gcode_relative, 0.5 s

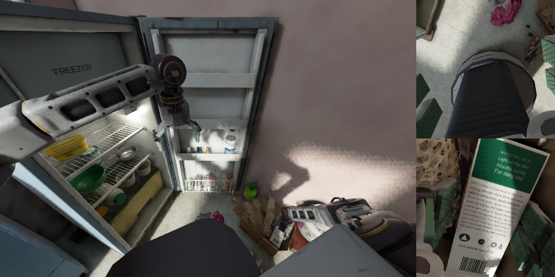R 269 -617 153, -2 -1 -100, -91 -42 2, 69. L 499 -94 889, 0 0 -100, 0 -100 0, 112. Head -23 36. Camera 105 -37 1189, 74 -32 -59, -39 -92 0

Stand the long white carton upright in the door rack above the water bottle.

T1 G91 G1 X3.5 Y1.3 Z-5.2 A0.3 B-0.3 C0.0 S68.9
